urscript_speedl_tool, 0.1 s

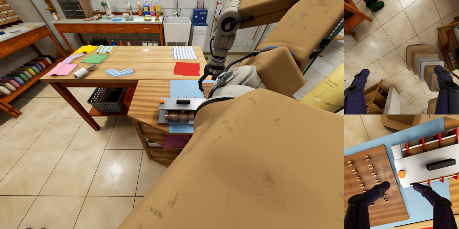R 190 380 480, 0 100 0, -95 0 32, 45, tips 0 -31 146, 0 30 146. L -442 226 -210, 0 100 0, 50 0 87, 126, tips 0 75 146, 0 -74 147. Base. Head -60 50. Camera 565, 0 77 64, 100 0 0

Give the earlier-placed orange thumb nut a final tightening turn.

speedl(in_tool([0.032, -0.005, -0.126, 0.00, 0.00, 0.00]), a=5) # right
rq_move(164) # right
set_thumb([0.000, 0.000, 0.000]) # right
set_index([0.000, 0.000, 0.000]) # right
speedl(in_tool([0.000, 0.000, 0.000, 0.00, 0.00, 0.00]), a=5) # left
rq_move(0) # left
set_thumb([0.000, 0.000, 0.000]) # left
set_index([0.000, 0.000, 0.000]) # left
set_base([0.000, 0.000, 0.00])
set_head([0.00, 0.00])
